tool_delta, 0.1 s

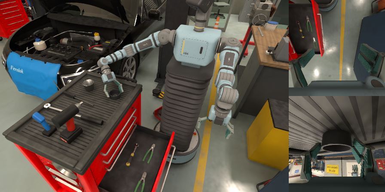R -197 738 901, 38 71 -60, 85 0 53, 90. L 342 657 514, 0 100 0, 92 0 -39, 120. Camera 1707, 1 64 76, 100 -1 0

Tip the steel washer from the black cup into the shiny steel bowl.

R500500500500500500467 L500500500
